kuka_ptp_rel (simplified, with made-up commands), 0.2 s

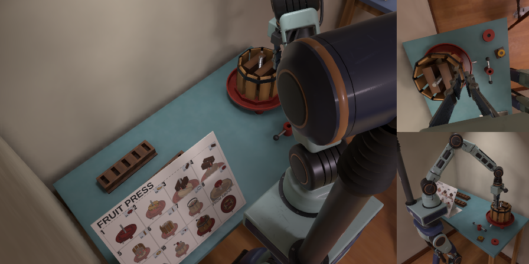R joints 21 35 -26 100 20 49 31, 412 -330 992, 1 -1 -100, -100 -5 -1, 13. Torso joints 424. Base. Camera -132 437 1919, 47 -33 -82, -66 -75 -7

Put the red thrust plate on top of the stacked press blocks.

PTP_REL {A1 -0.09, A2 -0.15, A3 -0.06, A4 0.03, A5 -0.09, A6 0.10, A7 0.09}
